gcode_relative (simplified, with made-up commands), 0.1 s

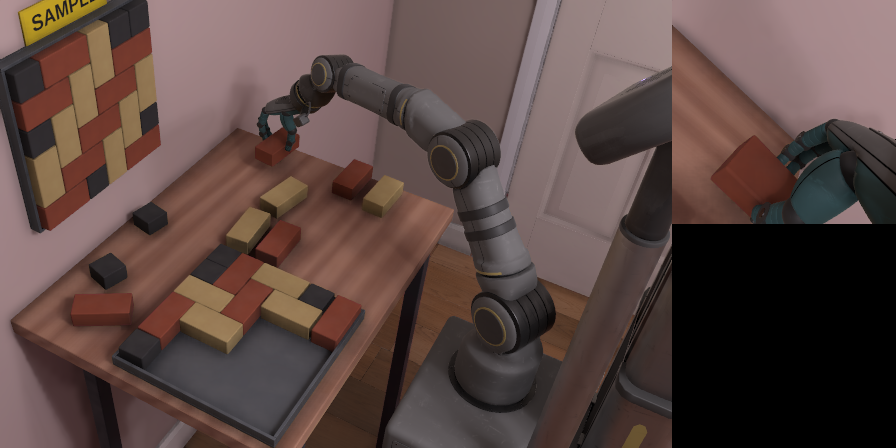R 605 -188 63, 2 -1 -100, 99 -11 2, 38, tips 13 14 105, 18 64 105, 3 65 105. Base. Camera -24 886 940, 31 -69 -66, -88 -47 7

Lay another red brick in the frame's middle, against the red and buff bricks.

G91 G1 X-10.1 Y16.9 Z4.0 A0.0 B0.0 C0.0 S23.9
